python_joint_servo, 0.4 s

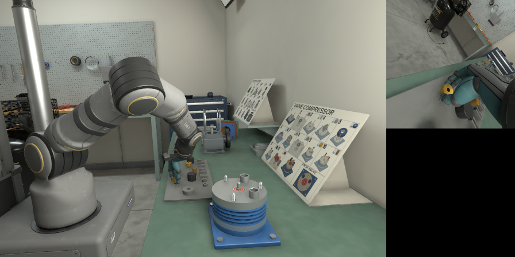R joints 29 56 70 119 -24 35 -68, 307 270 27, -1 0 -100, -42 91 0, 21, tips 13 22 105, 20 55 106, 5 55 106. Torso joints 486. Base. Camera 360 -504 368, 2 98 -20, 100 -3 -4
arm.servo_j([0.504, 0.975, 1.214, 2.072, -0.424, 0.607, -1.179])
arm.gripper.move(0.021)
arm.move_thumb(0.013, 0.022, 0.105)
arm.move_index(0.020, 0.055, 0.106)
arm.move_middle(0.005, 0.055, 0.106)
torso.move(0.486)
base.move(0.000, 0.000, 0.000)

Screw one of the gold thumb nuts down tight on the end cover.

arm.servo_j([0.555, 0.932, 1.293, 2.070, -0.384, 0.670, -1.170])
arm.gripper.move(0.006)
arm.move_thumb(0.014, 0.035, 0.101)
arm.move_index(0.019, 0.048, 0.104)
arm.move_middle(0.005, 0.048, 0.103)
